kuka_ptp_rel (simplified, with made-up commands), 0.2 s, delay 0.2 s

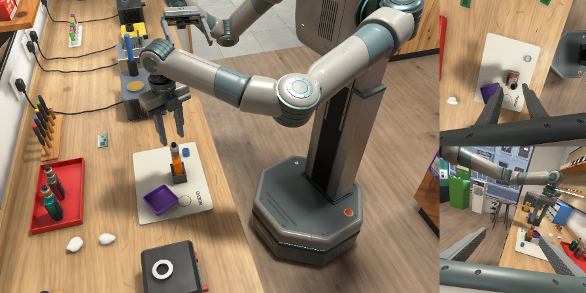R joints 13 37 17 122 -71 87 -47, 480 -243 264, 22 94 -27, 97 -19 13, 128. L joints 81 15 -71 71 -104 103 -30, 715 72 178, 0 0 -100, -99 -11 0, 46. Torso joints 812. Base. Camera 967 819 881, -34 -63 -70, -86 51 -4

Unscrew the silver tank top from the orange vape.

R: PTP_REL {A1 0.02, A2 0.00, A3 -0.02, A4 0.05, A5 -0.02, A6 -0.02, A7 0.05}
L: PTP_REL {A1 -0.43, A2 -0.01, A3 -0.17, A4 0.02, A5 -0.28, A6 -0.42, A7 0.00}
